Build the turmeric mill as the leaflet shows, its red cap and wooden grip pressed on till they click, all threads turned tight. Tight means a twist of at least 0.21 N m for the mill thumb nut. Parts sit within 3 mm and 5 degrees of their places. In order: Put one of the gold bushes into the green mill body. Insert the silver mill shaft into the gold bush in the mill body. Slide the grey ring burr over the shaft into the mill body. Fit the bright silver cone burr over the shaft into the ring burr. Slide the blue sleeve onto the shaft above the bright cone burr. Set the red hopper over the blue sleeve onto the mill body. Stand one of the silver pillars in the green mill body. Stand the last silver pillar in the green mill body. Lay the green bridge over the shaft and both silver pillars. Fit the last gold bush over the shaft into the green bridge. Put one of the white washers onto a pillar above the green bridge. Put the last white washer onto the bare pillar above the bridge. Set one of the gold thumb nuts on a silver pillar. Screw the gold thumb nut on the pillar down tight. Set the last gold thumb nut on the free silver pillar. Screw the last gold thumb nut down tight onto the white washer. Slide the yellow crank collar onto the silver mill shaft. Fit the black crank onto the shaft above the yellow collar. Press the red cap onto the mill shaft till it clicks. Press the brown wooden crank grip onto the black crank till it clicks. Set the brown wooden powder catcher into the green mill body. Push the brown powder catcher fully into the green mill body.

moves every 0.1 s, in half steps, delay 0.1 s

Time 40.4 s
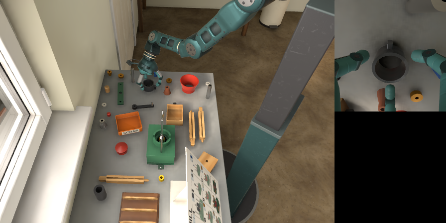C550 R479745501500600500562500578076t500454653i540523652m460523653e532661471

Rt500505500i496498500m504497500
Rt500505500i496498500m505497500
Rt500505500i496498500m505497500
Rt500505500i496498500m505497500
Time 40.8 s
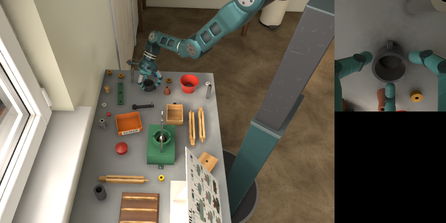C550 R479745501500600500562500578063t500461653i535520652m466520653e532661471

Rt500505500i496498500m505497500
Rt500501500i496498500m505497500
Ri496498500m500500499
Rt500505499i496497499m506497498
Rt500510497i491495497m511494496
Rt500514496i486492495m516491495
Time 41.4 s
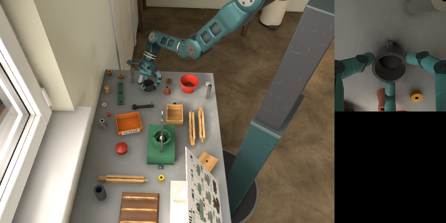C550 R479745501500600500562500578055t500464653i531518652m469518652e532661471

R500488500m515491495
R499466497
R501442483
R509428458500498500500
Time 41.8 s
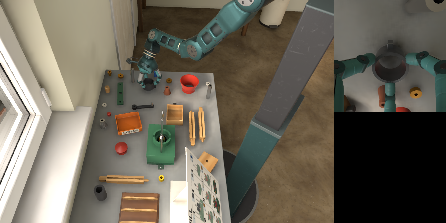C550 R479739500500600500562500578054t500465652i531518652m470517652e534663468

R517428431
R520434414500496500500
R519438407500496500500
R519440407500496500500
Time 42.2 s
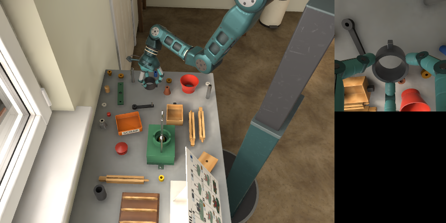C550 R482725483500600500560500580054t500465652i531518652m470517652e544670455

R519440407500496500500
R519440407500496500500
R519440407500496500500
R519440405498496499500
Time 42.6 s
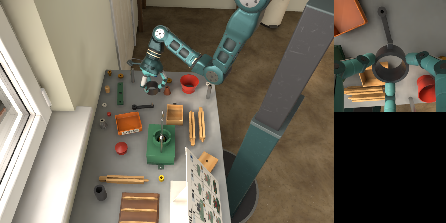C550 R486713464500600501558499581054t500465652i531518652m470517652e552672446

R519440405498496499500
R519440407498496499500
R519442407500496500500
R519442407499496502500
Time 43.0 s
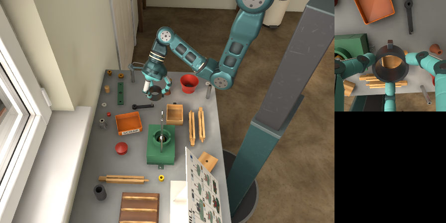C550 R490701445500600501556499583054t500465652i531518652m470517652e556673441

R519440405497496501500
R519442405498496499500
R519446405498494499500
R518450403
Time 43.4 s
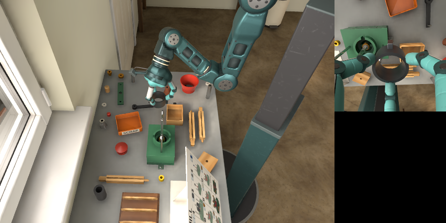C550 R495690425500600501553499585054t500465652i531518652m470517652e556673439

R518474409498496499500
R516516423
R513560449498498499500
R506590477
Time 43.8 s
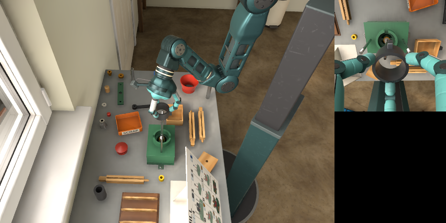C550 R498692409501600501551499586054t500465652i531518652m470517652e558673438

R502600496
R500598504
R498580504i487491495m513491495
R499556502m513491495
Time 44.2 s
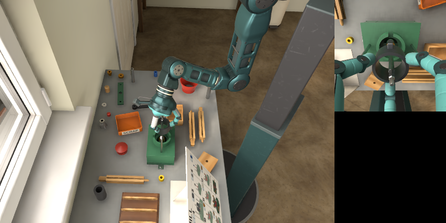C550 R498711409501600500551499586054t500465652i531518652m470517652e567673440

R499532502i487491495m513491495
R499516502m513491495
R499506502m513491495
Rm513491495
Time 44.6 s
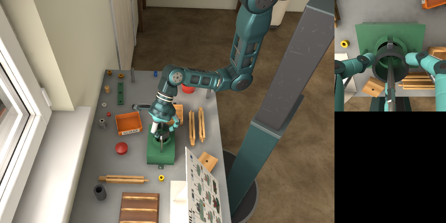C550 R498716409501600500551500586054t500465652i531518652m470517652e569673441

Rm513491495
Ri487491495m513491495
Ri487491495m513491495
R501504498i487491495m513491495
R503514499501498503500i487491495m513491495
R502518501i487491495m513490495
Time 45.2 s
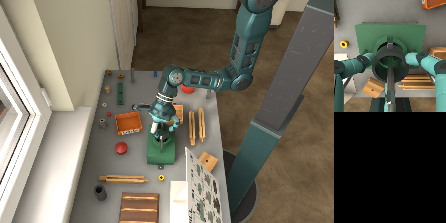C550 R498717409500600500551500586054t500465652i531518652m470517652e569673441

R502518501i487491495m513490495
R500512500i487491495m513490495
Ri487491495m513490495
Ri487491495m513490495
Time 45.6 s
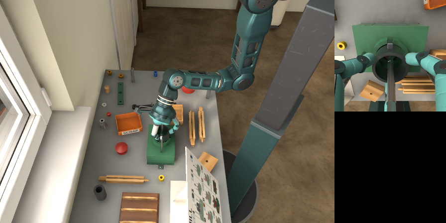C550 R498720409499600500550500587054t500465652i531518652m470517652e570673441

Ri487491495m513490495
Ri487491495m513490495
Ri487491495m513490495
R500500500498500499500i487491495m513490495
R500502500i487491495m513490495
R500502500i487491495m513490495
R500504500i487491495m513490495
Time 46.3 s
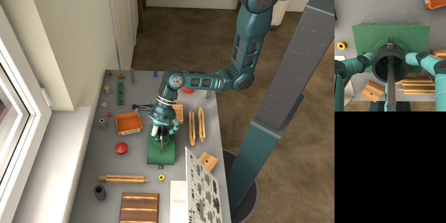C550 R498721409500600500550501586054t500465652i531518652m470517652e570673441

R502504501i487491495m513490495
R502502501i487491495m513490495
Ri487491495m513490495
Ri487491495m513490495
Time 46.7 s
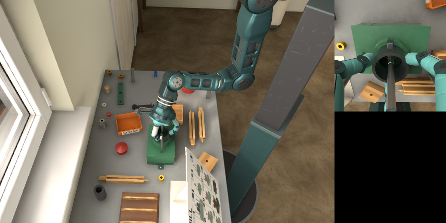C550 R498722409500600500550500586054t500465652i531518652m470517652e571673441

Ri487491495m513490495
Ri487491495m513490495
R500502500t500506498i494495498m506495498
Rt500501500i499500500m501500500
R500502500t500499500i501500500m499500500
Rt500498500i501501500m499501500
Rt500498500i501501500m498501500
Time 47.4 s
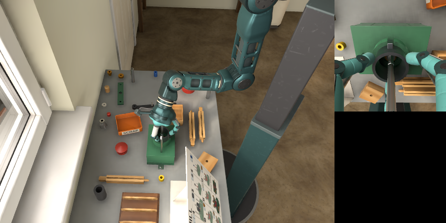C550 R498722409500600500550500586057t500463653i532519652m469518653e571673441

Rt500494500i505503500m495503500
Ri504502500
hold
Rm498501500
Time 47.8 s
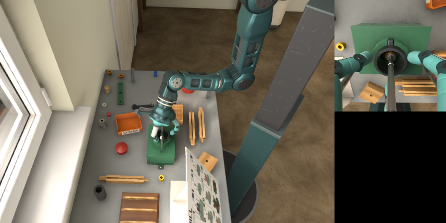C550 R498722409500600500550501586067t500458653i536521652m464521653e570673441

R500488500t500507500i495497500m506497500
R502464501t500512500i490494500m510494500
R500438500t500512500i490494500m510494500
R500416500t500503499i497498499m503498499
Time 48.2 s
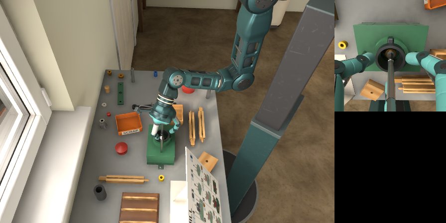C550 R498715409499600500550501587048t500468653i528516652m472516653e570673441

R500400500501502498500t500506498i493496498m508496498
R497392501t500501500i500500501m501500500
R481408507500510500500t500504499i496497499m505497499
R456438519499522502500t500507498i492495497m508495497
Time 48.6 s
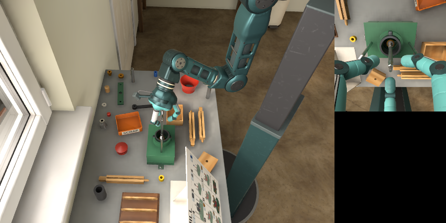C550 R497695409499600500553501585040t500472652i525515652m476514652e560673438

R433476531500532504500t500500501i499499500m501500500
R420508536499536506500t500502500i496498499m504498499
R415534536498538508500t500496501i504502502m495503502
R414550538498538508500t500498501
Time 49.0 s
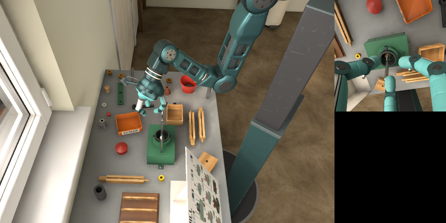C550 R482695416496600499572504570032t500474651i521512651m480512651e552673437

R414556539500536509500
R414558539499534511500i502501501m498501501
R412560539498532510500
R413560537498532510500
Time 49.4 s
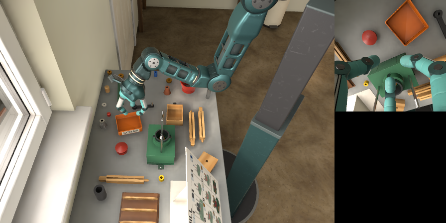C550 R464706424490600500586509550039t500472653i524514652m476514652e547672438

R412560539498530510500
R414560538498530510500
R414558538497528512500
R414558538497528512500
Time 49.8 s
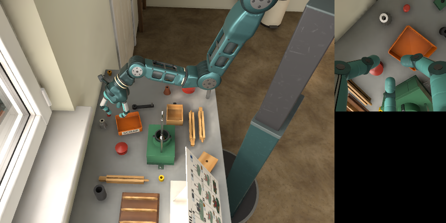C550 R446718432485599500594515531040t500472653i524514652m476514652e537669438

R420560536496524509500
R434562529497520507500
R456556519497512505500
R478546510500506504500
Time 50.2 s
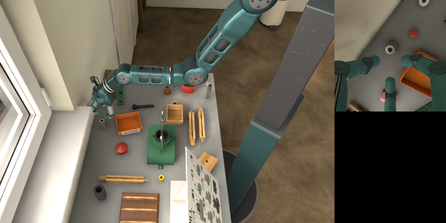C550 R432730438480598500597519516040t500472653i524514652m476514652e525665440

R492532503
R497518501501502503500
R500508500
hold
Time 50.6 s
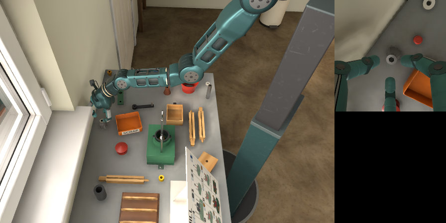C550 R430734438479598501597521515040t500472653i524514652m476514652e523664440

hold
hold
hold
R503514499502492501500
R505526498503488499500
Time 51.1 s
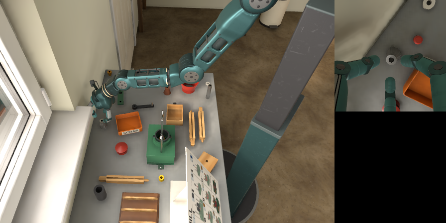C550 R431735438479598501597521515040t500472653i524514652m476514652e523664440

R503534499503490499500
R497534501
R495532502
R494526499
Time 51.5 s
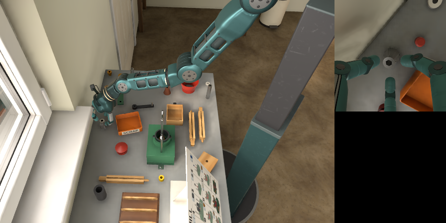C550 R431742438479598501596520521040t500472653i524514652m476514652e520662440

R496514500
R500506500
hold
hold
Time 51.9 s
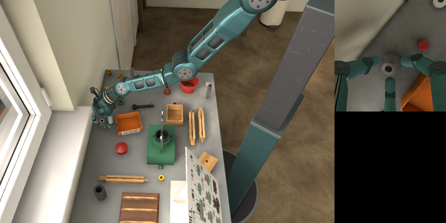C550 R430745438479598501596520521040t500472653i524514652m476514652e518661440

Rt500505500i496498500m504498500
hold
Rt500505500i496497500m504497500
Rt500505500i496497500m504497500
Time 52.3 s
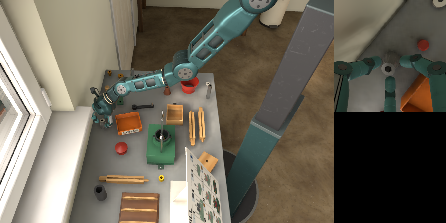C550 R430744438479598501596520521032t500476653i521512652m479512653e518661440

Rt500505500i496497500m504497500
Rt500503500i496497500m504497500
Rt500499500i495497500m505497500
Ri495497500m505497500
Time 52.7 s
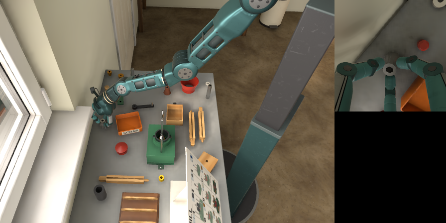C550 R430744438479598501596520521022t500481653i517510653m483510653e518661440

Ri495497500m502499500
Rt500505498i496497497m504497497
Rt500509497i492495495m509495495
Ri493496495m508495495
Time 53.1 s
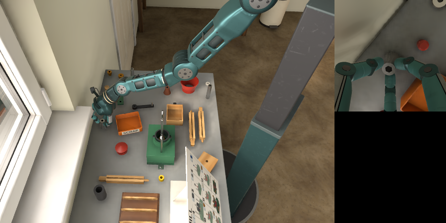C550 R430745438479598501596520521019t500480652i514508653m485508652e518661440

R500490500i491495495m509495495
R504474500t500507497m509495495
R504458500
R500450500t500508497
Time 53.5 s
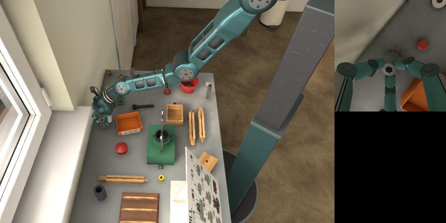C550 R431741438479598501596520521017t500481652i514508652m486508652e521663440

R496458500t500509496i490494494m511494494
R497478501t500510496i488494494m512494494
R500494500t500511495i487493493m513493493
Ri487493493m513493493
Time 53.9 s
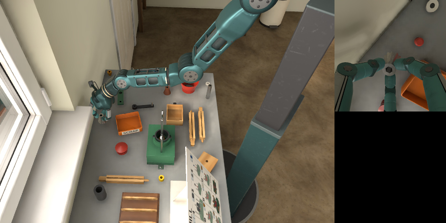C550 R430735438479598501596520521017t500482652i514508652m486508652e523664440

Ri487493493m513493493
Ri487494493m514493493
Ri487494493m514494493
R500488500i487494493m514494493e500490500
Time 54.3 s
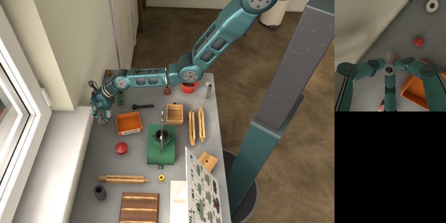C550 R430735438479598501596520521017t500482652i514508652m486508652e523664440

R500472500i487494493m514494493e500474500
R500458500i487494493m514494493e500460500
R502458501i487494493m514494493e500454500
R502466501i487494493m514494493e500462500
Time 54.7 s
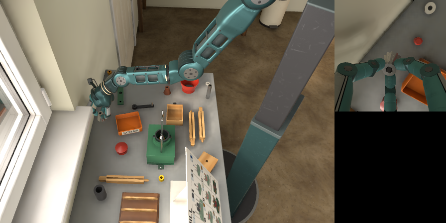C550 R430729438479598501596520521017t500482652i514508652m486508652e523657440

R500482500i487494493m514494493e498480499
R500494500i487494493m514495493
Ri487494493m514495493
Ri487495493m514495493
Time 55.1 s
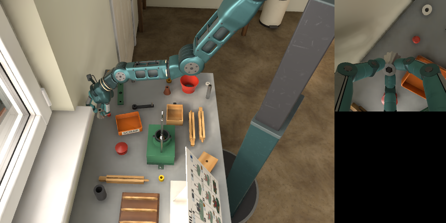C550 R430725438479598501596520521017t500482652i514508652m486508652e523654440

Ri487495493m514495493
R504498502i487495493m514495493
R518492513500492500500i487495493m514495493
R537488530503480499500i487495493m514495493
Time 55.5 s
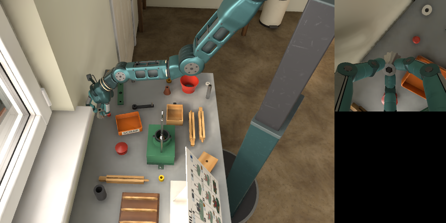C550 R431725438479598501595520522017t500482652i514508652m486508652e524655440

R561492548507468499500i487495494m514495493
R578500560510458498500i487495494m514495493
R590506563512448499500i487495494m514496493
R590504563513440500500i486495493m514496493
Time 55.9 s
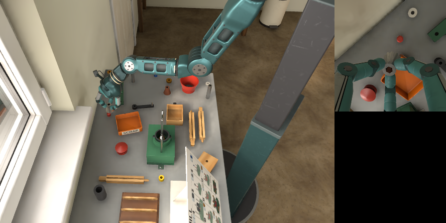C550 R444724449480598501587518545017t500482652i514508652m486508652e537660445

R591506555516436499500i486495493m515496493
R586506548516434499500i486495493m515496493
R574506536514434498500i486495493m515496493
R558504527514434498500i486495493m515496493
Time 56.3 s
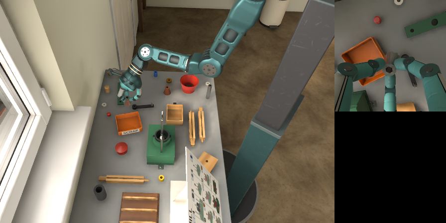C550 R460725458479598502563512577017t500482652i514508652m486508652e544662447

R543504516515432496500i486496493m515496493
R533504511517432497500i486496493m515496493
R525504507517434497500i486496493m515496493
R524504505518436499500i486496493m515496493
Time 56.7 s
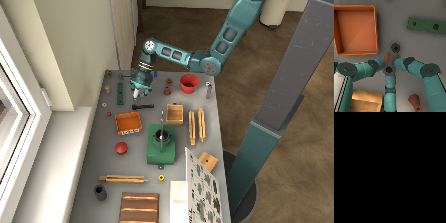C550 R470726462479598502521502598017t500482652i514508652m486508652e544662448

R523502502519436502500i486496493m515496493
R526502501522436504500i486496493m515496493
R524502500525438507500i486496493m515496493
R525502498526438510500i486496493m515496493
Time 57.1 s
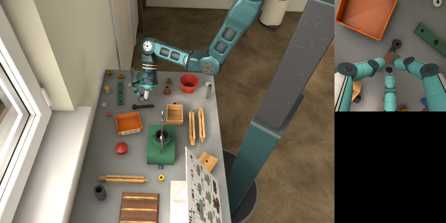C550 R476727463475597506470486594017t500482652i514508652m486508652e545662447

R523500497526438510500i486496493m515496493
R521498497527438508500i486496493m515496493
R518496495526440505500i486496493m515497493
R518496495527440504500i486496493m515497493
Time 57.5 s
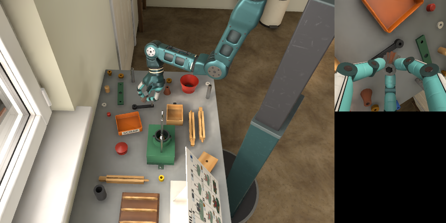C550 R480727463466593510439469573017t500482652i514508652m486508652e549663445

R518494495526438501500i486496493m515497492
R518492495526438501500i485496493m516497492
R516488494526438501500i485496493m515497493
R514488493524438500500i485496493m515497493
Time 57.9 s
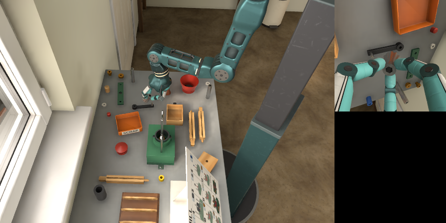C550 R483726462458590510414457528017t500482652i514508652m486508652e556664441

R512484492525436498500i485496493m515497493
R515482491525438494500i485496493m515497493
R513480491526438492500i485496493m515497493
R513478491525438489500t500510495i485496493m516497493
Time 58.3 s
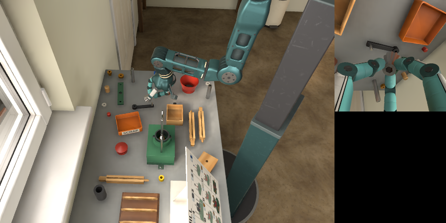C550 R486723460456590507411458486017t500482652i514508652m486508652e560664440

R511476490523438489500i485496493m516497493
R512476488522438486500i485496493m516497493
R511474485523438484500i485496493m516497493
R511472485524440482500i485496493m516497493
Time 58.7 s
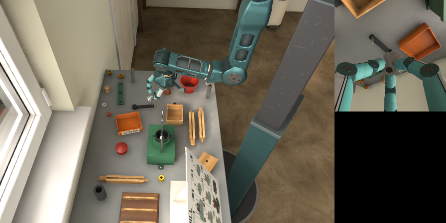C550 R489718458463593504427473437017t500482652i514508652m486508652e563664439

R510472483521440483500i485496493m516497493
R510472483519438482500i485496493m516497493
R511472481519438482500i485496493m516497493
R511472481518436484500i485496493m516497493
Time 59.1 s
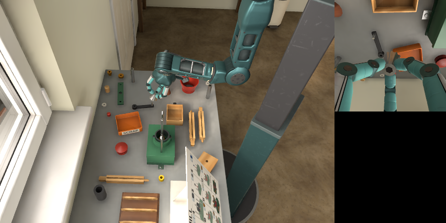C550 R491713455471596504454490412017t500482652i514508652m486508652e565664439

R511472481517436488500i485496493m516497492
R510470478516436490500i485496493m516498492
R512468468515436491500i485496493m516497492
R516462457513434495500i485497493m516498492
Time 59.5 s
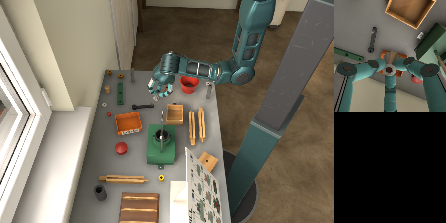C550 R493707451479598505497505400017t500482652i514508652m486508652e569664440

R518460447513434495500i485497493m516498493
R514458440513434495500i485497493m516498493
R511456437512434497500i485497493m516498493
R510456436512434497500i485497493m516497493
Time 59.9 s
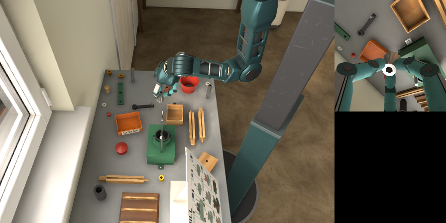C550 R497698439481598506548515414017t500482652i514508652m486508652e575663445

R507454433513436495500i485497493m516497492
R504454429513434495500i484497493m516497492
R502452428512434497500i484497493m516497492
R500452428512434497500i485497493m516497493
